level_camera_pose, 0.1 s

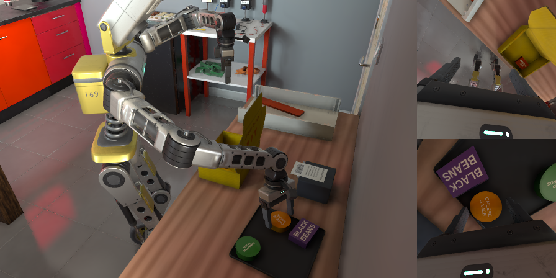R 209 801 716, 14 97 -20, -82 0 -57, 85. L 58 541 1244, 0 100 0, 10 0 -99, 110. Base. Camera 841, -1 57 82, 100 2 0
R552700429514597480418500443085 L515635561500600500510500401110 B500500500

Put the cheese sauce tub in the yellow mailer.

R552703429514597480418500443085
